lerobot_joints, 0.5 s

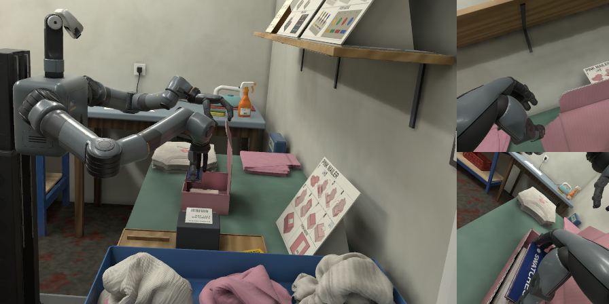R joints 56 46 -45 103 93 -73 -33, 546 -26 111, 0 1 -100, -2 100 1, 96, tips 17 -18 119, 29 109 122, 6 109 124, -18 102 121. L joints 35 68 -30 127 28 -57 80, 629 167 272, 47 -35 -81, -88 -15 -45, 40, tips 17 -19 124, 26 -75 125, 6 -75 124, -15 -75 121. Torso joints 586. Base. Camera 636 -1641 626, 1 97 -26, 100 1 8
{"right_j1.pos": 55.5, "right_j2.pos": 46.1, "right_j3.pos": -45.5, "right_j4.pos": 102.9, "right_j5.pos": 93.1, "right_j6.pos": -72.8, "right_j7.pos": -32.7, "right_grip.pos": 100, "right_thumb_x.pos": 16.5, "right_thumb_y.pos": -17.7, "right_thumb_z.pos": 118.8, "right_index_x.pos": 29.4, "right_index_y.pos": 109.4, "right_index_z.pos": 121.9, "right_middle_x.pos": 5.6, "right_middle_y.pos": 109.0, "right_middle_z.pos": 123.9, "right_ring_x.pos": -17.5, "right_ring_y.pos": 101.9, "right_ring_z.pos": 121.1, "left_j1.pos": 35.5, "left_j2.pos": 68.0, "left_j3.pos": -30.3, "left_j4.pos": 126.7, "left_j5.pos": 28.4, "left_j6.pos": -56.8, "left_j7.pos": 80.4, "left_grip.pos": 41, "left_thumb_x.pos": 17.1, "left_thumb_y.pos": -18.6, "left_thumb_z.pos": 123.5, "left_index_x.pos": 26.1, "left_index_y.pos": -74.9, "left_index_z.pos": 124.6, "left_middle_x.pos": 5.6, "left_middle_y.pos": -74.7, "left_middle_z.pos": 124.2, "left_ring_x.pos": -15.1, "left_ring_y.pos": -75.4, "left_ring_z.pos": 121.2, "t1.pos": 586.0, "forward.pos": 0.0, "left.pos": 0.0, "turn_left.pos": 0.0}

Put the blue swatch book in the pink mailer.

{"right_j1.pos": 52.6, "right_j2.pos": 42.3, "right_j3.pos": -48.7, "right_j4.pos": 96.7, "right_j5.pos": 89.7, "right_j6.pos": -69.2, "right_j7.pos": -38.3, "right_grip.pos": 100, "right_thumb_x.pos": 16.5, "right_thumb_y.pos": -10.2, "right_thumb_z.pos": 120.6, "right_index_x.pos": 28.6, "right_index_y.pos": 97.8, "right_index_z.pos": 125.5, "right_middle_x.pos": 5.6, "right_middle_y.pos": 101.8, "right_middle_z.pos": 125.3, "right_ring_x.pos": -17.2, "right_ring_y.pos": 102.3, "right_ring_z.pos": 121.2, "left_j1.pos": 35.5, "left_j2.pos": 68.1, "left_j3.pos": -30.2, "left_j4.pos": 126.8, "left_j5.pos": 28.4, "left_j6.pos": -56.8, "left_j7.pos": 80.4, "left_grip.pos": 42, "left_thumb_x.pos": 17.2, "left_thumb_y.pos": -18.6, "left_thumb_z.pos": 123.5, "left_index_x.pos": 26.0, "left_index_y.pos": -75.4, "left_index_z.pos": 124.6, "left_middle_x.pos": 5.6, "left_middle_y.pos": -74.6, "left_middle_z.pos": 124.2, "left_ring_x.pos": -15.2, "left_ring_y.pos": -75.8, "left_ring_z.pos": 121.2, "t1.pos": 586.0, "forward.pos": 0.0, "left.pos": 0.0, "turn_left.pos": 0.0}
